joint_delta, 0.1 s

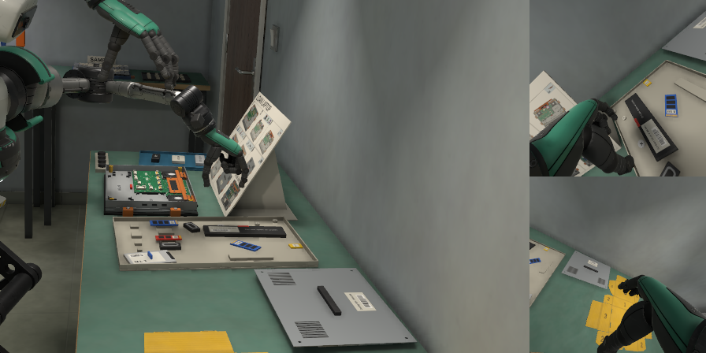R joints 8 136 41 107 121 -74 43, 438 -196 444, 0 0 -100, 100 0 0, 96, tips 15 -12 123, 21 106 124, 4 106 125, -13 107 122, -28 104 102. L joints 84 72 -74 112 56 -71 57, 550 315 120, 0 0 -100, -97 -23 1, 47, tips 15 -3 124, 15 -88 124, 7 -44 74, -10 -40 66, -21 -39 60. Torso joints 210. Base. Camera 729 -1482 658, -4 96 -27, 99 7 8

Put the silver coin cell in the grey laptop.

L472500488496472530515485t501488483i501511484m500500500r500500500l500500500 B500500500
